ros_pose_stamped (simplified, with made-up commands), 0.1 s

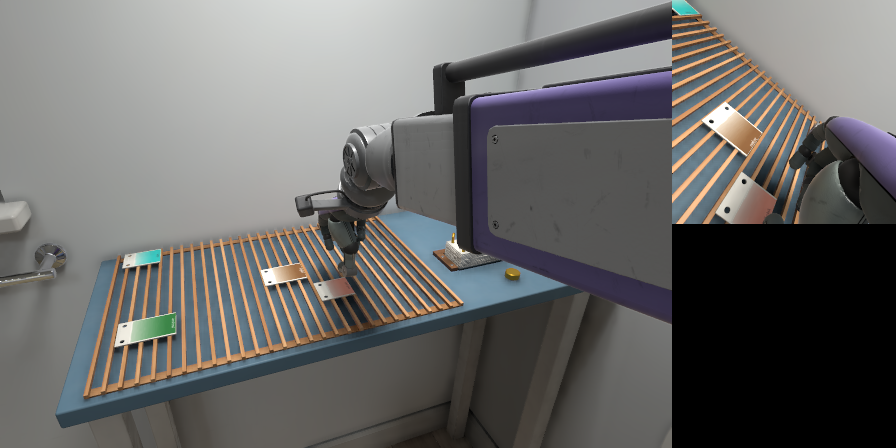R 704 32 56, 0 -1 -100, 100 1 0, 25, tips 16 17 106, 16 79 106, 7 36 87, -9 31 78, -18 32 70. Base. Camera 192 208 396, 84 -29 -45, -33 -94 -1
pose: {position: {x: 0.7044, y: 0.0323, z: 0.0563}, orientation: {x: 0.705, y: 0.709, z: -0.002, w: 0.005}}
gripper: {position: 0.0252}
thumb: {thumb_x: 0.0164, thumb_y: 0.0173, thumb_z: 0.1065}
index: {index_x: 0.0161, index_y: 0.0787, index_z: 0.1055}
middle: {middle_x: 0.0065, middle_y: 0.0363, middle_z: 0.0868}
ring: {ring_x: -0.0091, ring_y: 0.0311, ring_z: 0.0783}
little: {little_x: -0.0185, little_y: 0.0319, little_z: 0.0703}
base: {forward: 0.0000, left: 0.0000, turn_left: 0.000}

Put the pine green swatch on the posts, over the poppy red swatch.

pose: {position: {x: 0.7028, y: 0.0955, z: 0.0565}, orientation: {x: 0.704, y: 0.710, z: 0.000, w: 0.002}}
gripper: {position: 0.0258}
thumb: {thumb_x: 0.0160, thumb_y: 0.0171, thumb_z: 0.1071}
index: {index_x: 0.0160, index_y: 0.0785, index_z: 0.1055}
middle: {middle_x: 0.0065, middle_y: 0.0364, middle_z: 0.0870}
ring: {ring_x: -0.0084, ring_y: 0.0316, ring_z: 0.0771}
little: {little_x: -0.0180, little_y: 0.0324, little_z: 0.0704}
base: {forward: 0.0002, left: 0.0000, turn_left: 0.000}
